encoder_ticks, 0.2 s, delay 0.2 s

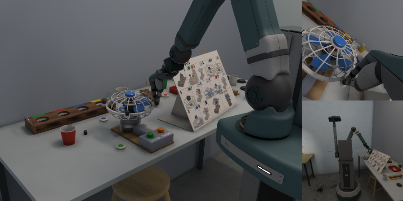R joints 84 18 130 -6 0, 124 -468 145, 0 -1 -100, 10 -100 1, 0, tips 14 41 124, 17 50 125, 6 44 68. Torso joints 639. Base. Camera 672 505 580, -44 -82 -37, -88 47 2
3005,2253,3529,1984,2052,0,14,41,124,17,50,125,6,44,68,639,0,0,2048

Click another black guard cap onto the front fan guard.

3006,2229,3530,2012,2051,22,15,19,124,15,73,125,6,44,74,638,0,0,2048
